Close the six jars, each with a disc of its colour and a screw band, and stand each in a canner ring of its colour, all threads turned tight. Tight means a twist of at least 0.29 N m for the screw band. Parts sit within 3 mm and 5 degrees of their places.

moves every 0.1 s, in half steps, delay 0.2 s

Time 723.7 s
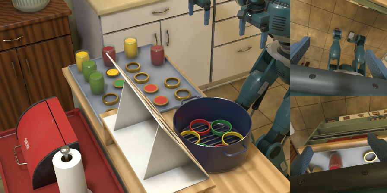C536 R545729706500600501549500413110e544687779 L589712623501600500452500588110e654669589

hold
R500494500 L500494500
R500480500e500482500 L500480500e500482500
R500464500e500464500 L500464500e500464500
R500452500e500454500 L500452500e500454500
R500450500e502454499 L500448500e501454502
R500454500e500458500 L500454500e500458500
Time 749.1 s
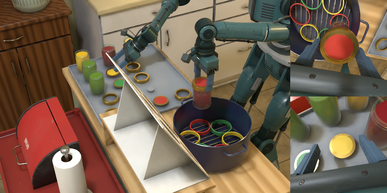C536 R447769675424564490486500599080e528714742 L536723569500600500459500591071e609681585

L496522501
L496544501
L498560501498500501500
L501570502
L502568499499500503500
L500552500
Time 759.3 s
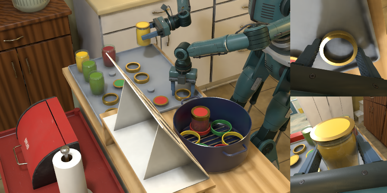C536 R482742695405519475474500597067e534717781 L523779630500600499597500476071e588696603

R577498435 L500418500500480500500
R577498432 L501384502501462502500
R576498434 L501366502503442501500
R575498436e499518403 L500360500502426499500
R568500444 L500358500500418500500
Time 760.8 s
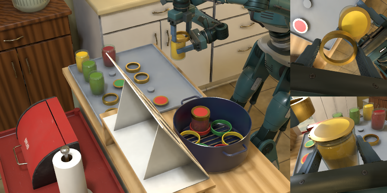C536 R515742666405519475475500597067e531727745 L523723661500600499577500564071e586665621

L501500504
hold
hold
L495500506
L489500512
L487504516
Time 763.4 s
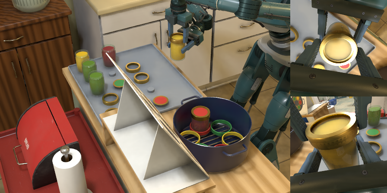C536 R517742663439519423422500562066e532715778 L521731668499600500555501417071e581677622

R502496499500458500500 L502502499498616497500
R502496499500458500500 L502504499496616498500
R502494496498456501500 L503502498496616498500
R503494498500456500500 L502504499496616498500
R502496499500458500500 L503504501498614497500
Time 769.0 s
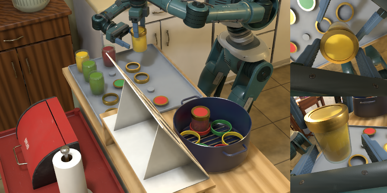C536 R474742680580519443442500419088e481719766 L482726677500600501526499597071e536684627

R520516452500534500500 L554490419500456500500
R530524431502546499500 L566494402500456500500
R532528420501556497500 L574496389500458500500
R533530417499560498500 L575498383502458499500
R531530418500562500492 L576500380501458497500
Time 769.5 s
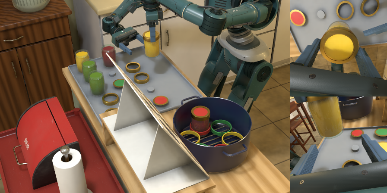C536 R480746666558520421419501441088e482724775 L497724655500600501487499599071e553684607

R531528421500560500500 L577500382499458498500e610504437
R531528421500560500500 L577498382499458498500
R531530421500562500500 L577498379500458500500
R530528424500562500500e486460408 L577500379502456499500
R528530428500562500500e500478386 L577500382499458498500
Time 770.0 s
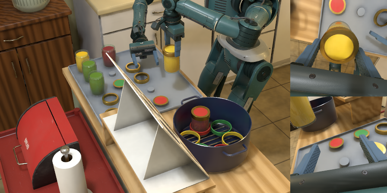C536 R488754645508520402400501492080e482725771 L516724624500600501451499587071e582687590

R529534429504562499500 L576498380499458498500
R529534432515560497500 L574498381499458498500
R531536435530560491500 L576498380500456500500
R530536445547554480500 L576498380500458500500
R529536458555544470500 L577498379499458498500
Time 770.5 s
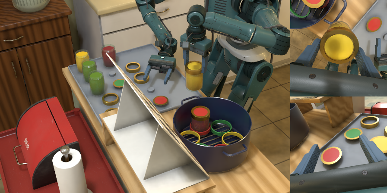C536 R495762626458530414410502544080e488722738 L536724593500600502421499561071e607692587

R521524478546526471500 L576500380499458498500
R514514493531512479500 L573500384499458498500
R506504501515504487500 L567498393499458498500
L558496407497462499500
L542498430497470499500
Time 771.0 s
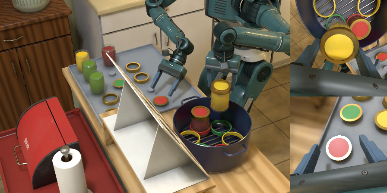C536 R500767620452564440423501563080e497717720 L555725562501600502404500527071e620695588

R500500500500500500500 L526498456500480500500
L510498479500490500500
hold
L498496501
hold
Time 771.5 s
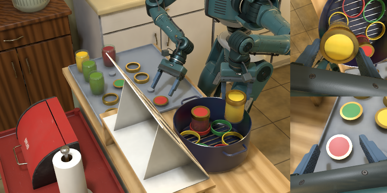C536 R500767620452564440423501563080e497717720 L561725551500600502401500511071e621696588

hold
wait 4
R499508496 L500498500
R498520489 L502502499497500499500
R495536482 L505514497496500501500
R493544478 L507530495496500501500
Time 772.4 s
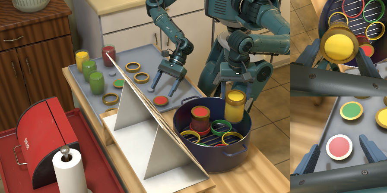C536 R499769619452565440423501563080e498718720 L561725551500600501401500511071e621696588

R494540485501500502500 L505548497497500499500
R497528492501500502479 L500564500
R499514498 L501570502
L501568502
L503564501
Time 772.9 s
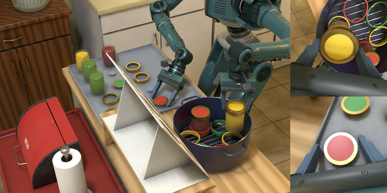C536 R498778616452565441423500563066e502722717 L562739550500600499401501511071e625698589

L500556500
L500546500
R498496501500500500493 L498538501
R499484503500500500504 L501528502
R497464507 L500520500
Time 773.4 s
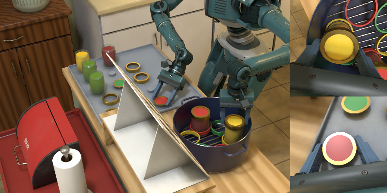C536 R498778616452565441423500563064e502722717 L562754550500600499401501511071e627700590

R486432529500502500500 L500510500
R471410556500504500500
R452404589500508500500
R439416612502510499500 L501504502500500500510
R431442625502510499500 L501504502500500500507
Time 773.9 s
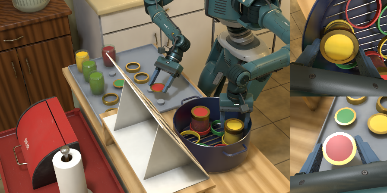C536 R493760626450564442424500565064e491713727 L562756550500600499401500511071e626700590

R430472628502510499500 L500502500
R430492628500510500500
R430498628500510500500 L502496499
R430502628500512500500 L500482500
R430502628502512499500 L501464502
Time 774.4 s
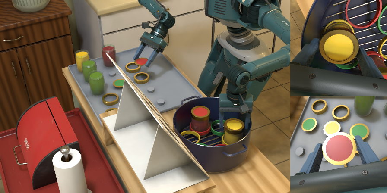C536 R475752659445564446430500571064e479707759 L562757550500600499401500511078e626700590

R431502630501510497500 L500438500
R433502628501510497500 L500420500
R434502623500510500500 L498426501
R439502612500510500500 L500450500
R454502582 L500476500
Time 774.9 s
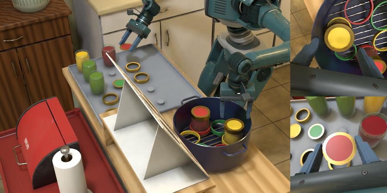C536 R457752693441564452437501578064e482705793 L562741550500600499401500511078e626699590

R471500554500504500500
R485500525
hold
hold
R500500500
